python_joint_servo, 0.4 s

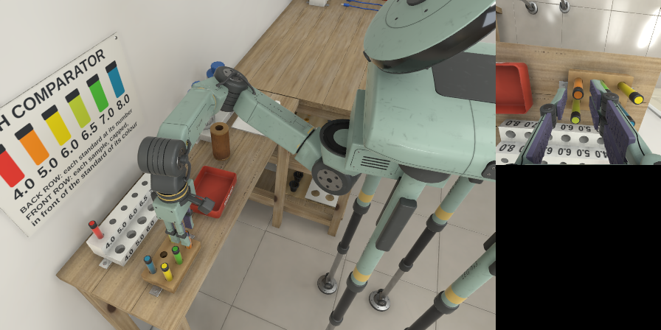R joints 21 108 -70 111 -66 102 -82, 552 261 101, 0 0 -100, 4 100 0, 33. Torso joints 581. Base. Camera 289 616 767, 19 -65 -73, -96 -27 -1
arm.servo_j([0.366, 1.877, -1.216, 1.934, -1.145, 1.774, -1.434])
arm.gripper.move(0.033)
torso.move(0.581)
base.move(0.000, 0.000, 0.000)

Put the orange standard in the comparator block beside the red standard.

arm.servo_j([0.371, 1.850, -1.248, 1.967, -1.179, 1.744, -1.426])
